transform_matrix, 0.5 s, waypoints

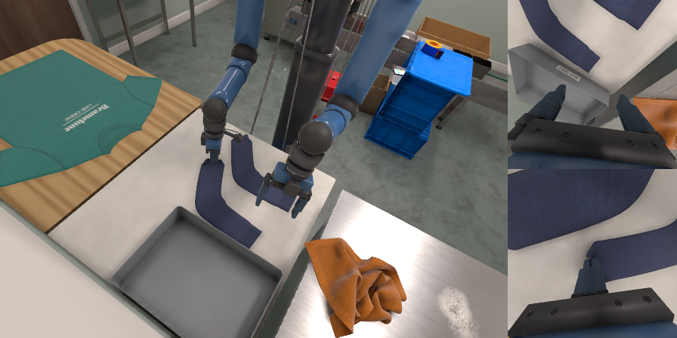R 433 -120 21, 7 4 -100, 88 47 8, 2. L 574 188 186, 36 -5 -93, -31 94 -17, 94. Base. Camera 932 242 800, -56 -22 -80, -50 86 11
right matrix: -0.470 0.879 0.073 0.433 0.883 0.469 0.039 -0.120 0.000 0.083 -0.997 0.021; gripper: 0.002
left matrix: -0.881 -0.305 0.361 0.574 -0.347 0.936 -0.055 0.188 -0.321 -0.173 -0.931 0.186; gripper: 0.094
base: 0.000 0.000 0.000

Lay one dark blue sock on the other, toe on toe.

right matrix: -0.491 0.868 0.078 0.421 0.871 0.490 0.034 -0.065 -0.008 0.085 -0.996 0.121; gripper: 0.000
left matrix: -0.629 -0.498 0.596 0.575 -0.677 0.728 -0.107 0.174 -0.381 -0.471 -0.796 0.184
